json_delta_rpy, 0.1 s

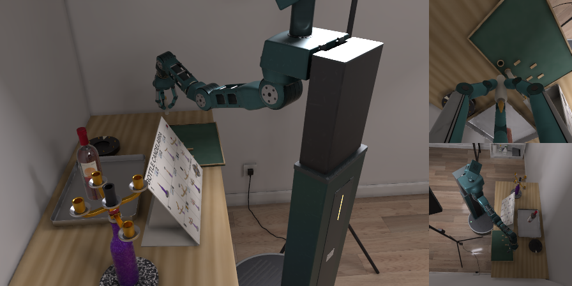R 718 -25 194, 0 0 -100, -94 34 0, 14, tips 0 -15 152, 14 8 152, -12 7 152. Base. Camera -511 856 901, 61 -59 -52, -70 -71 -2

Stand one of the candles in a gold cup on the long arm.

{"arm": {"position": {"x": 0.1, "y": 0.0, "z": 7.8}, "grip": 0.00}}
